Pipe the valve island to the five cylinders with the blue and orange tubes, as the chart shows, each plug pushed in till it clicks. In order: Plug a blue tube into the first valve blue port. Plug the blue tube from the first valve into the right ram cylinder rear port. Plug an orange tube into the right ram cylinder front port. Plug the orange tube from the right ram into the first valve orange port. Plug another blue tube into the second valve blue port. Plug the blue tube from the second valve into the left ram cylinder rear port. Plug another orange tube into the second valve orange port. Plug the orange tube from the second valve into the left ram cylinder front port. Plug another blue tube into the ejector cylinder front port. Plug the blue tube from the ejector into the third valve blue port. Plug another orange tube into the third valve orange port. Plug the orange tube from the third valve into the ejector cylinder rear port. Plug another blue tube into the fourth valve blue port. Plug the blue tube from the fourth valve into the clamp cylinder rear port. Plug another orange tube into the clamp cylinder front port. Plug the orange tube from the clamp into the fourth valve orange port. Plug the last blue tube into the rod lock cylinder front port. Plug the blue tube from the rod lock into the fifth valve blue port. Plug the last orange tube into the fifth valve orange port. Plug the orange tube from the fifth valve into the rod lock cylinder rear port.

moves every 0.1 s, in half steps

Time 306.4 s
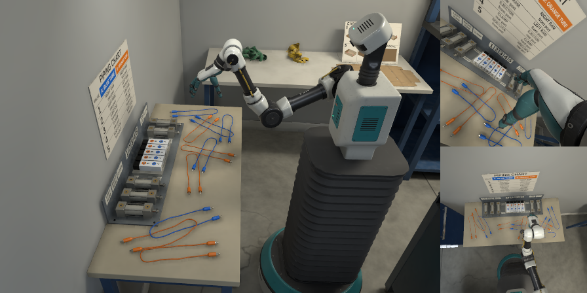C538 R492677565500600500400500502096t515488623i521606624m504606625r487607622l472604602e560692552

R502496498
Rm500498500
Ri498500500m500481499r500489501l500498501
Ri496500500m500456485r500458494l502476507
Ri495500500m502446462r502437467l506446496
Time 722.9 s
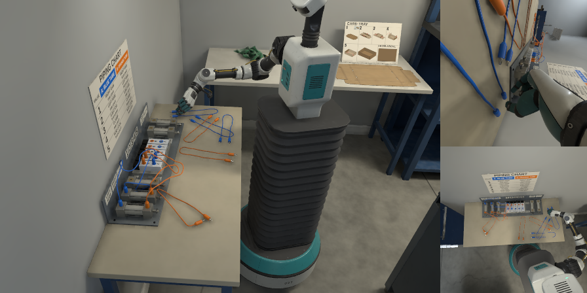C538 R450743636421560486518500402013t515527624i515567625m506544574r490540566l478539559e560700673

R487522491
R491518495
R498514496
R500510498
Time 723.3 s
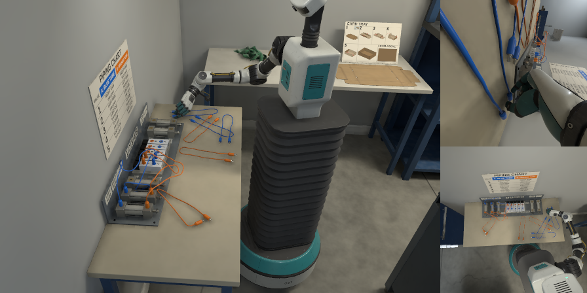C538 R448748635422560485519500402013t515527624i515567625m506544574r490540566l478539559e557703669

R502506498
hold
hold
R502496500
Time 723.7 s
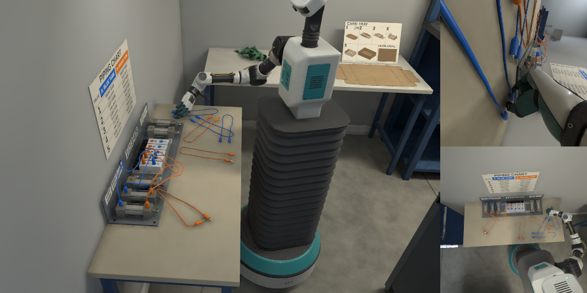C538 R448749635421560485518500402013t515527624i515566625m506544574r490540566l478539559e557704668

R502492500t501505500i500497500
hold
Rt500504500i500496500
Rt500503500i500496500
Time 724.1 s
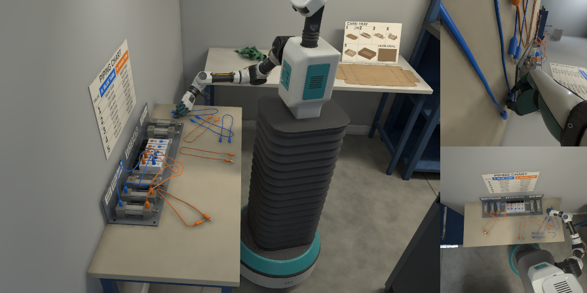C538 R448748635422560485518500402007t515532624i515563625m506544574r490540566l478539559e558703669

Rt499503500i500496500
Rt499503500i500496500
Rt500504500i501496500
Rt501503499
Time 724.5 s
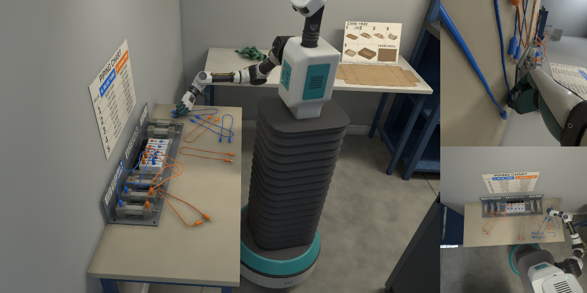C538 R448748635422560485518500402003t515534625i516560626m506544574r490540566l478539559e558703669

Rt501510497i501490497m500500498r500500498l501500498
Rt502516494i502484493m500500497r500500497
Rt502516494i503484493m500500497r500500497l501501497
Rt502518494i503483494m500500497r500500497
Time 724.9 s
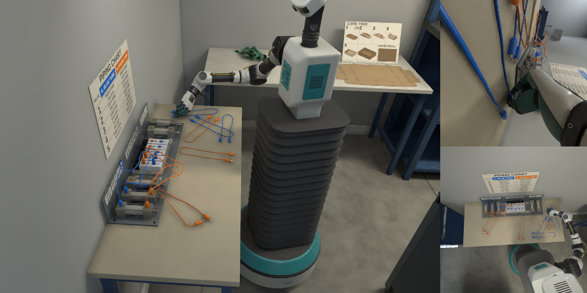C538 R448748635422560485518500402000t515536624i516558625m506544571r490540563l479540557e558703669

Ri503483494m500500497r500500497l501500498
Rm500500497r500500497l500500498
Ri503482493m500500497r500500497l500500498
hold
R500492496m500500497r500501498l500501498
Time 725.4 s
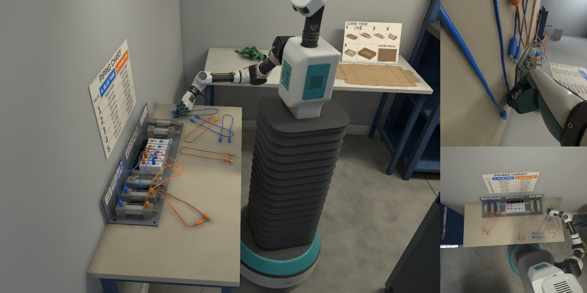C538 R448748635422560485518500402000t515536624i516558625m507544567r490540559l479540554e558703669

R502482496
R501460494m500500497r500501498l500501498
R503436490502500498500
R504418481502500484500
